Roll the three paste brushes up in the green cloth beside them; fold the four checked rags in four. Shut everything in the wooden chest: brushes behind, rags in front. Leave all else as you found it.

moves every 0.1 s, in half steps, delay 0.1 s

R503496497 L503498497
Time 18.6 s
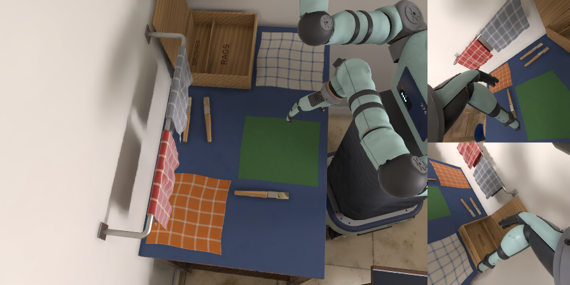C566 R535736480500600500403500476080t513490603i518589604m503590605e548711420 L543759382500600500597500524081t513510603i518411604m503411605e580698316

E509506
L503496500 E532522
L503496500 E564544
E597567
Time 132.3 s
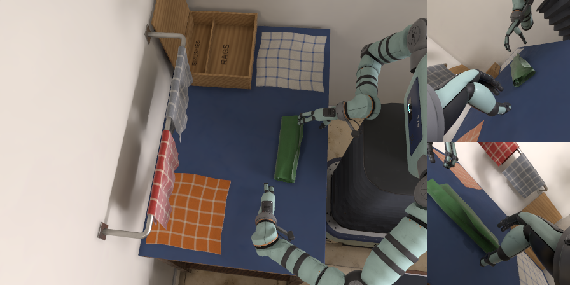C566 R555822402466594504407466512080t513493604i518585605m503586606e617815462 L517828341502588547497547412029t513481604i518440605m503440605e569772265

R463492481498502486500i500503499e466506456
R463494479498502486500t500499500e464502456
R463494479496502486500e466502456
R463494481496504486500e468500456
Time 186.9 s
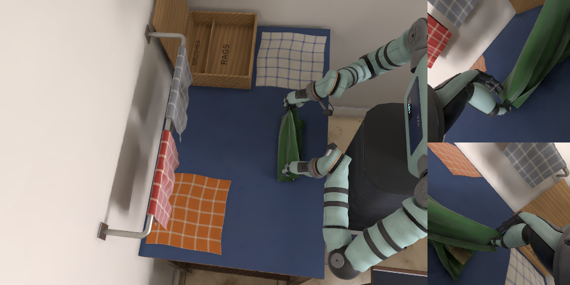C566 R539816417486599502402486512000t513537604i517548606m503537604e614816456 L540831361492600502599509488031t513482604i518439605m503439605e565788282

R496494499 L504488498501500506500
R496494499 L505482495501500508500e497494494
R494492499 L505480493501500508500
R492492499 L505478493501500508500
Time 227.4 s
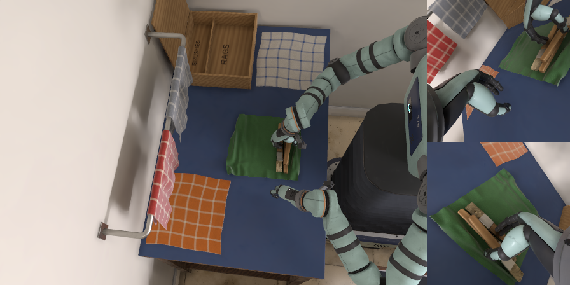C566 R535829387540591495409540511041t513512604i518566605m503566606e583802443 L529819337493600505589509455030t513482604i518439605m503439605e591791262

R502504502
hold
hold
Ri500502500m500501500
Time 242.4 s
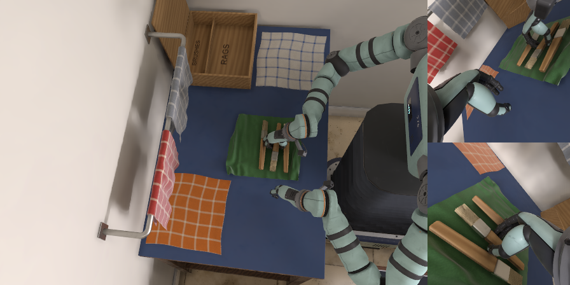C566 R526836389507600499402507520025t513521604i518558605m503558605e583800450 L529819337493600505589509455030t513482604i518439605m503439605e591791262

Rt500501500m501500500
Rt500505500i500496500m500495500
Rt500504500
Rt500504500i500496500m500495500
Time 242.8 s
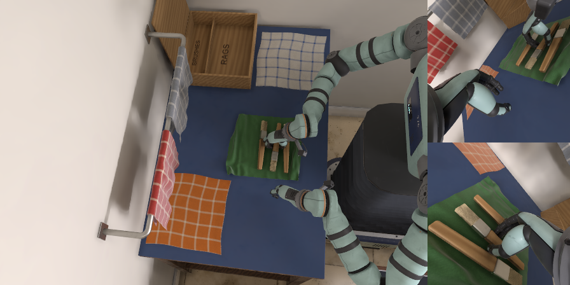C566 R526836389507600499402507520020t513523604i518556605m504556605e583800450 L529819337493600505589509455030t513482604i518439605m503439605e591791262

Rt500499500i500495500
Rt500501500i500499500m500499500
Rt501506499i500497499m500498499
Rt501511497i500495498m500497498
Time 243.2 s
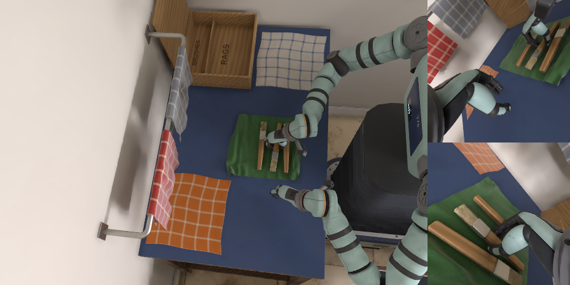C566 R526836389507600499402507520019t512522605i518554605m504554605e583800450 L529819337493600505589509455030t513482604i518439605m503439605e591791262

Rt501512497i500493498m500496499
Rm500496499
hold
hold
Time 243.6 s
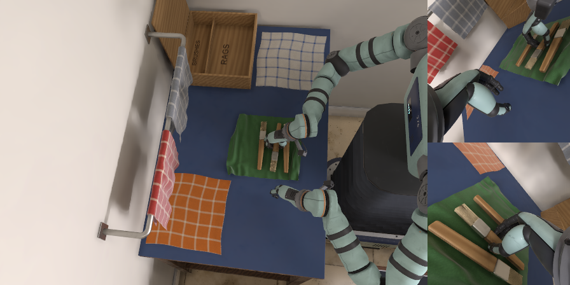C566 R526836389507600499402507520016t513524604i518553605m504553605e583800450 L529819337493600505589509455030t513482604i518439605m503439605e591791262

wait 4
R502492502
R502486502
R500478500
R498472500
R490472503500496500500
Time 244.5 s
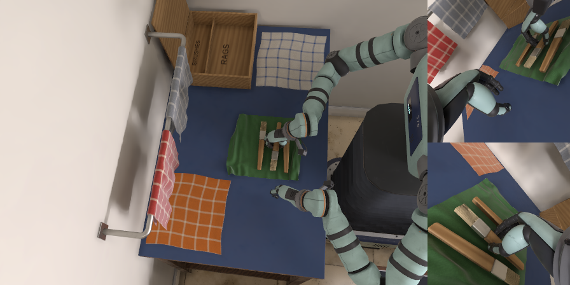C566 R526833389507600499402507520016t513524604i518554605m504554605e582799449 L529819337493600505589509455030t513482604i518439605m503439605e591791262

R482474504500494500500e481478507
R477482507500492500500
R471490508500492500500
R471496506500492500500
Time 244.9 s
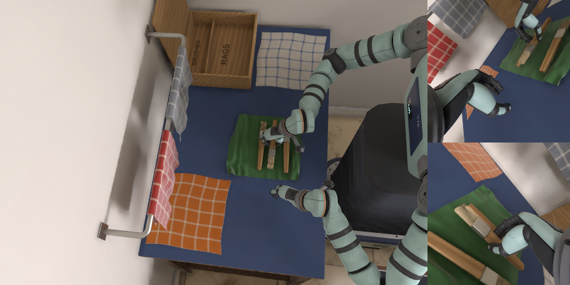C566 R521829390507600499401507515016t513524604i518554605m504554605e578795451 L529819337493600505589509455030t513482604i518439605m503439605e591791262

R474502505500494500500
R480502505
R488500504498498500500
R496498502
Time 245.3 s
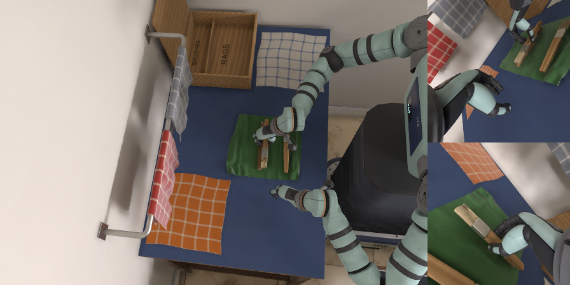C566 R515829390507600499401507511016t513524604i518554605m504554605e576793451 L529819337493600505589509455030t513482604i518439605m503439605e591791262

R500498502
R502498502500500502500
hold
hold
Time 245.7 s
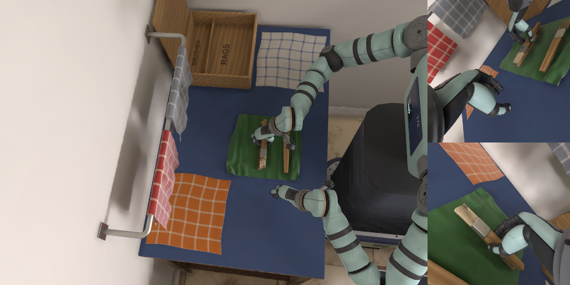C566 R515830390507600499401507511016t513524604i518554605m504554605e576793451 L529819337493600505589509455030t513482604i518439605m503439605e591791262

R500498502500500498500
R498498502499500496500
R496498501499502494500
R494500501499504494500
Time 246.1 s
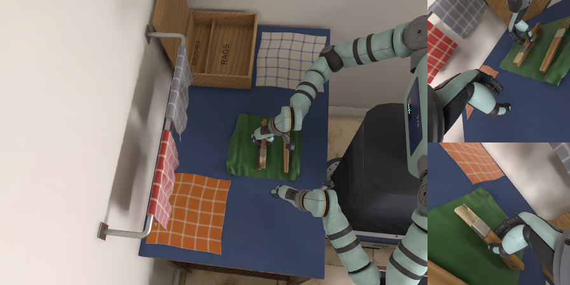C566 R514830390509600499401509511016t513524604i518554605m504554605e576793450 L529819337493600505589509455030t513482604i518439605m503439605e591791262

R494502503499504494500
R496504502499502494500
R498506502
R500504502
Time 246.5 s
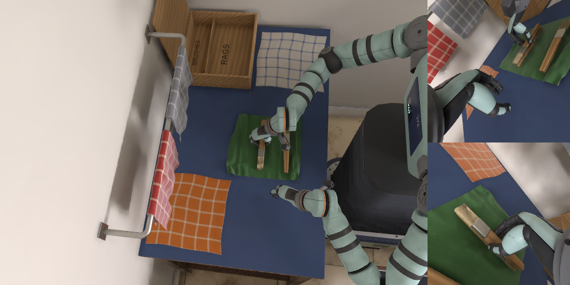C566 R513831390514599498402514513016t513524604i518554605m504554605e575792448 L529819337493600505589509455030t513482604i518439605m503439605e591791262

R502502502
R504502501
hold
hold
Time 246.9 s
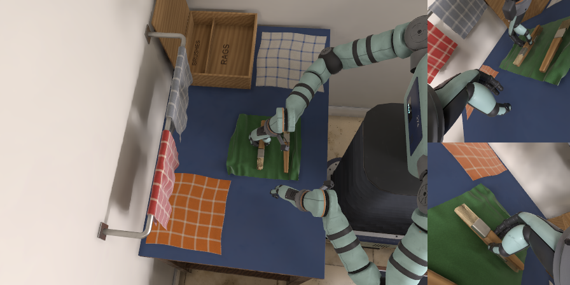C566 R513832391514599498402514513016t513524604i518553605m504553605e575792448 L529819337493600505589509455030t513482604i518439605m503439605e591791262

hold
hold
Rt501508498i499495499m500497499
Rt500503500i500498500m500499500
Rt500499500i500501500m500501500
